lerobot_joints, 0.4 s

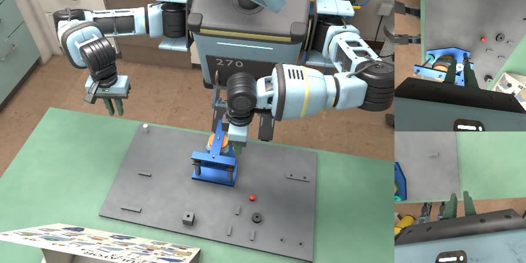R joints 126 69 -84 118 -77 103 41, 409 -342 1085, 1 0 -100, 16 -99 0, 17. L joints 129 19 -93 99 -75 90 -8, 449 34 1057, 0 1 -100, 100 4 0, 18. Torso joints 440. Base. Camera 1042 96 1843, -61 -18 -77, -23 97 -5
{"right_j1.pos": 126.2, "right_j2.pos": 69.1, "right_j3.pos": -84.1, "right_j4.pos": 117.6, "right_j5.pos": -77.3, "right_j6.pos": 103.5, "right_j7.pos": 41.1, "right_grip.pos": 15, "left_j1.pos": 128.6, "left_j2.pos": 18.6, "left_j3.pos": -93.5, "left_j4.pos": 99.0, "left_j5.pos": -75.2, "left_j6.pos": 89.6, "left_j7.pos": -7.6, "left_grip.pos": 16, "t1.pos": 439.8, "forward.pos": 0.0, "left.pos": 0.0, "turn_left.pos": 0.0}

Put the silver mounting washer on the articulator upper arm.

{"right_j1.pos": 126.2, "right_j2.pos": 69.0, "right_j3.pos": -84.0, "right_j4.pos": 117.6, "right_j5.pos": -77.3, "right_j6.pos": 103.5, "right_j7.pos": 41.2, "right_grip.pos": 15, "left_j1.pos": 128.7, "left_j2.pos": 10.9, "left_j3.pos": -91.9, "left_j4.pos": 99.8, "left_j5.pos": -74.2, "left_j6.pos": 88.2, "left_j7.pos": 0.9, "left_grip.pos": 12, "t1.pos": 439.7, "forward.pos": 0.1, "left.pos": 0.0, "turn_left.pos": 0.0}
